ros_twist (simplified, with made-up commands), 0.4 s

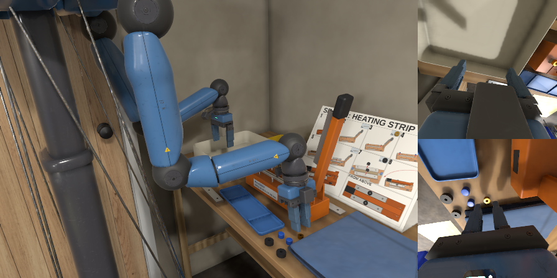R 384 -372 826, -1 -18 -98, 100 -7 0, 26. L 478 134 913, 0 0 -100, 0 -100 0, 94. Base. Camera -166 -844 1347, 48 81 -34, 84 -53 -8

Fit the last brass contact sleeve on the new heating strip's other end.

right_twist: {linear: {x: 0.000, y: 0.000, z: -0.064}, angular: {x: 0.00, y: 0.00, z: 0.02}}
right_gripper: {position: 0.026}
left_twist: {linear: {x: 0.000, y: 0.000, z: 0.000}, angular: {x: 0.00, y: 0.00, z: 0.00}}
left_gripper: {position: 0.094}
cmd_vel: {linear: {x: 0.000, y: 0.000}, angular: {z: 0.000}}
